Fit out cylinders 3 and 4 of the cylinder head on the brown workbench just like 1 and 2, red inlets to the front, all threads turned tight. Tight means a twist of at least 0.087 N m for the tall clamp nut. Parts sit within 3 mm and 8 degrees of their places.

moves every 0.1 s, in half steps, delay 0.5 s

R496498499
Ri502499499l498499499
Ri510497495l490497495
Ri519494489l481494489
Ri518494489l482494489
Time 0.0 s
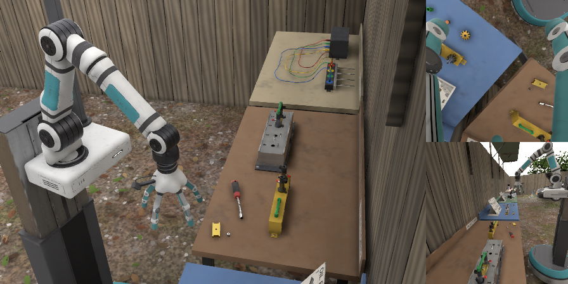C534 R457743524500600500551500586158t500410647i585472647m553573647r447573647l415472647e386623568

Ri516495489l484495489
Ri513496490l487496490
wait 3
B500503500
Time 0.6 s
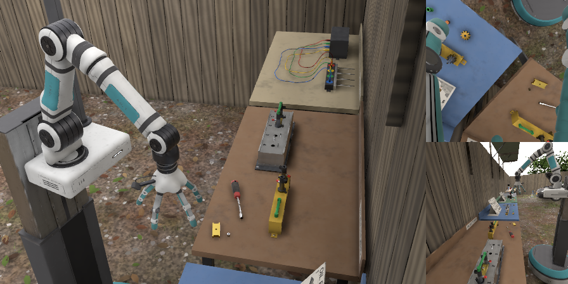C534 R457743524500600500551500586158t500410647i604466636m553573647r447573647l396466636e386623568

B501509500
B502518500
B503528500
B504537500
B505544500
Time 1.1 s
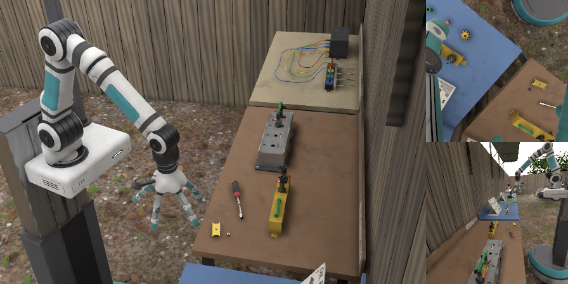C534 R457743524500600500551500586158t500410647i613463629m553573647r447573647l387463629e386623569

B505550500
B506556499
B506560499
B506563500
B506564500
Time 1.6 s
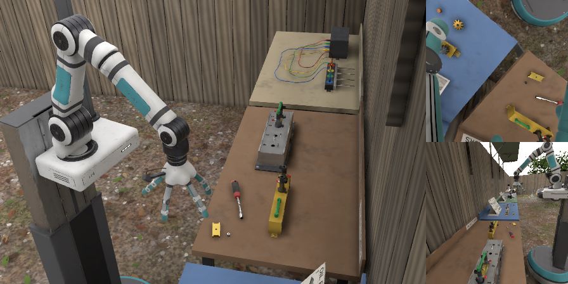C534 R467743537500600500551500586158t500410647i613463629m553573647r447573647l387463629e396623582

B507564500
B507563500
B506560499
B505556499
B505552500
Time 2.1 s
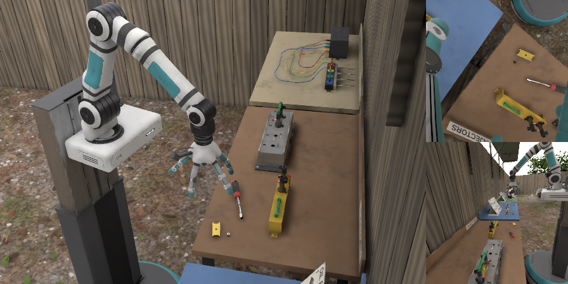C534 R487743564500600500551500586158t500410647i613463629m553573647r447573647l387463629e416623609

B505546500
B504538500
B503529500
B502521500
B501512500
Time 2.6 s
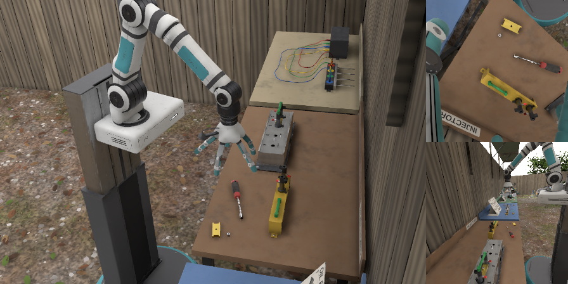C534 R504743588500600500551500586158t500410647i613463629m553573647r447573647l387463629e432623630

hold
hold
R512512511t500501500m499499500r501499500 B500500500
R533530529t500505500m497496500r503496500
R553546548t500508500m496494500r504494500
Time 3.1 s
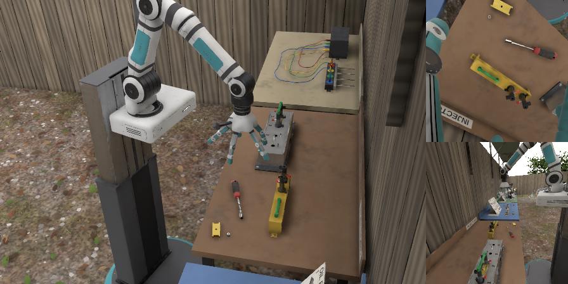C534 R515743601500600500551500586158t500410647i613463629m553573647r447573647l387463629e443623646

R564556556t500510500m494492500r506492500
R568562557t500510500m494492500r506492500
R568564557t500508500m494491500r506491500
R569564559t500507500m494491500r506491500
R569564561t500505500m494491500r506491500
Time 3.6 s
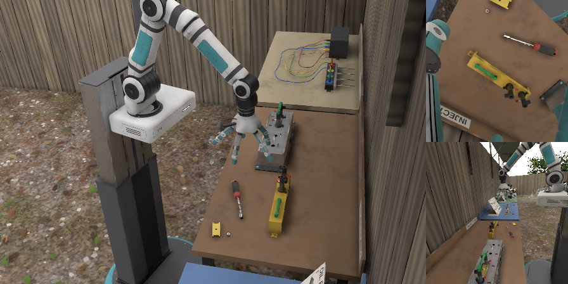C534 R522749607499600500551500586154t500415647i613463629m550569647r450569647l387463629e450625646

R569564559t500505500m494491500r506491500
R568564557t500506500m493491500r507491500
R556572546t500507500m493491500r507491500
R540578535t500508500m493491500r507491500
R519570518t500509500m493491500r507491500
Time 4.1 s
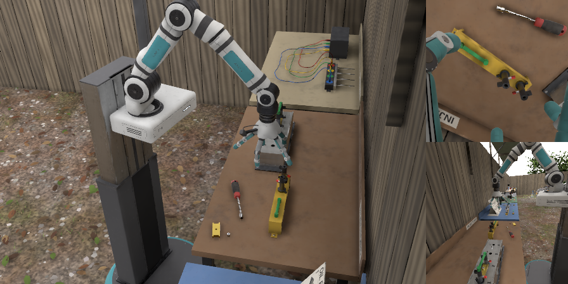C534 R540765622499600500551501586127t500427647i613463629m542557647r458557647l387463629e466633646

R503552505t500509500m493491500r507491500
R496526499t500508500m493490500r507490500
Rt500508500m493490500r507490500
R496498499500500498500t500509500m497495500r503495500
Rt500511500m497496500r503496500
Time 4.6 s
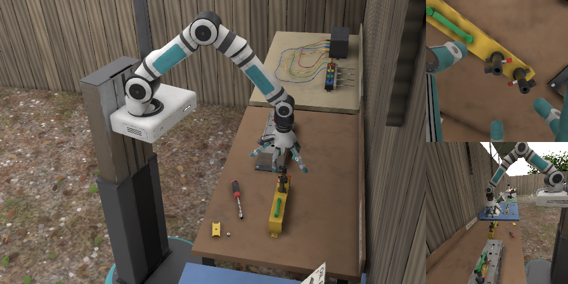C534 R556788635499600500551501586096t500438647i613463629m531543647r469543647l387463629e487650648

Rt500511500
Rt500505499m499498499r501498499
Rt500504499i498501502m497496499r503496499l502501502
Rt500502500i499500500m499499500r501499500l501500500
R496496499t500501500i499500500l501500500
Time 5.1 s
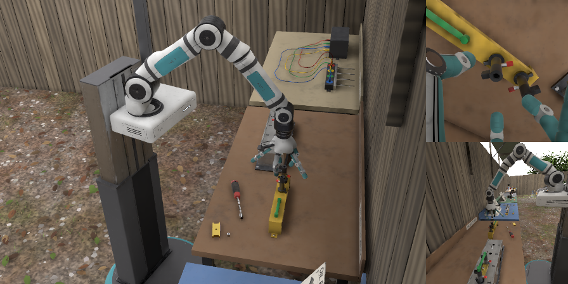C534 R556791635500600500551500586070t500452647i613463629m524533647r476533647l387463629e489652648

R494494499t500504499i499500500m499498499r501498499l501500500
Rt500501500i502500499m501501500r499501500l498500499
Rm500500499r500500499
Rt500503499i499500501m498498499r502498499l501500501
Rt500507498i494502505m496495498r504495498l506502505
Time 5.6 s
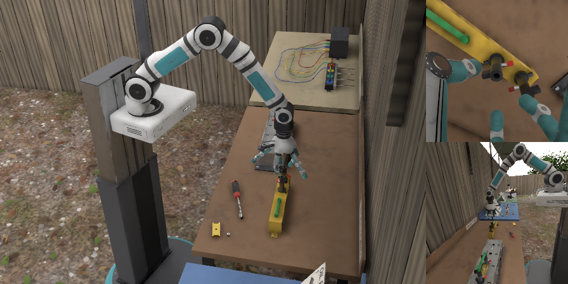C534 R556791635500600500551500586060t500459647i611464630m522530647r478530647l389464630e489652648

R498510498500504500500t500502501i499500500m499499501r501499501l501500500
R503532496500514500500t500503501i502499498m499498501r501498501l498499498
R502548498500516500500t500505502m499499502r501499502
R500554500t500504500m498497500r502497500
R498548500500502498500t500505500m497496500r503496500
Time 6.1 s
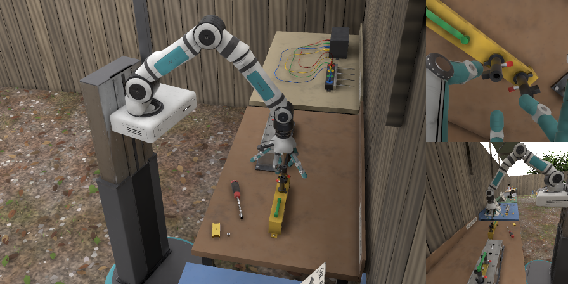C534 R555791635500600500551500586054t500463645i611464631m520528645r480528645l389464631e488652648

R496540499t500502499m499498499r501498499
R496524499t500506498i497501503m497496498r503496498l503501503
R496508499t500502500i500500501m499499500r501499500l500500501
Rt500502500m499499500r501499500
Rt500503499i497501503m498497499r502497499l503501503
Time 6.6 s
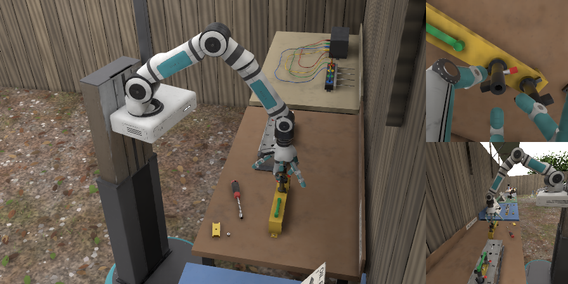C534 R556802635500600500558500581047t500468647i613463629m519526647r481526647l387463629e493658647

Rt500499501i500500499m501501501r499501501l500500499
R498498500t500505498i500500499m498497499r502497499l500500499
Rt500500501i503499497m500500501r500500501l497499497
Rt500503501m498497501r502497501
R498498500t500502501
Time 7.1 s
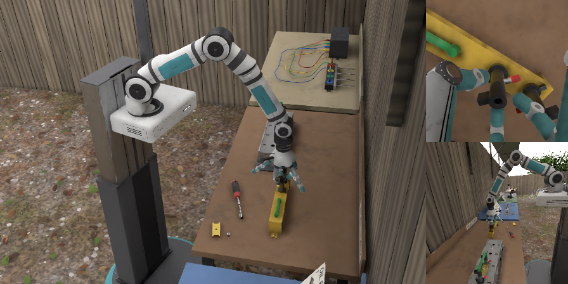C534 R556806635500600500559500581039t500472646i612463630m516523646r484523646l388463630e495662647

Rt500504501i503499497m498497501r502497501l497499497
Rt500505500m497496500r503496500
Rt500505500m496495500r504495500
Rt500505500m496495500r504495500
Rt500505500m496495500r504495500
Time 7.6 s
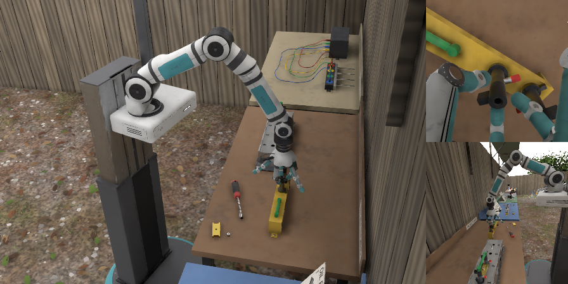C534 R556806635500600500559500581034t500475646i610464632m515521647r485521647l390464632e495662647

Rt500505500m496495499r504495499
Rt500505500m499499499r501499499
Rt500508495i501500499m495493495r505493495l499500499
Rt500517489i499501501m490486490r510486490l501501501
Rt500524482i496501503m485480484r515479484l504501503
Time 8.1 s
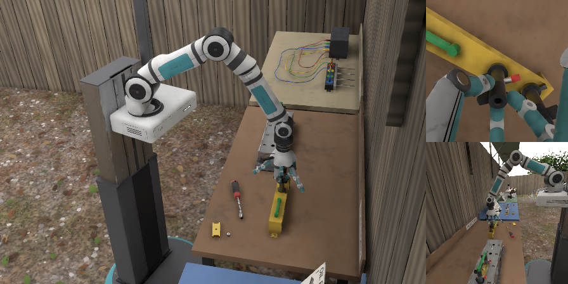C534 R556806635500600500559500581021t500482647i610464631m511515647r489515647l390464631e495662647

Ri494502505l506502505
Ri494502504m486481486l506502504
Rt500522484i497501503r514481485l503501503
Ri498501501l502501501
R498482500
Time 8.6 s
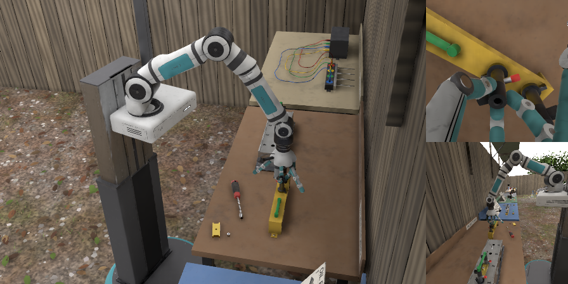C534 R556807635500600500559500581016t500486646i609465633m510513647r490514647l391465633e495662647

R498454500i499500501l501500501
R496426499i495501503m486482486l505501503
R496406499
R498394502i498501501l502501501
R496388507t500522485i498501501l502501501
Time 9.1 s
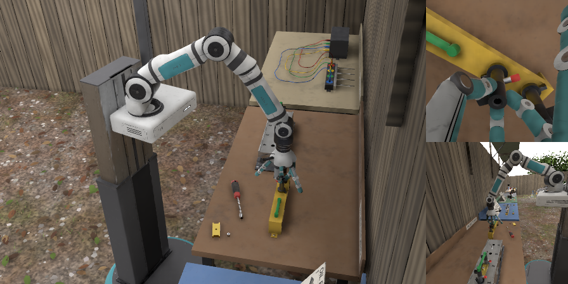C534 R556806635500600500559500581015t500486646i600468640m510513646r490513647l401468640e495662647

R498392528500494502500
R500402561500486502500i497501501l503501501
R500426592500482500500
R501458613500478500500i497501501l503501501
R502484621500474500500i496501502l504501502
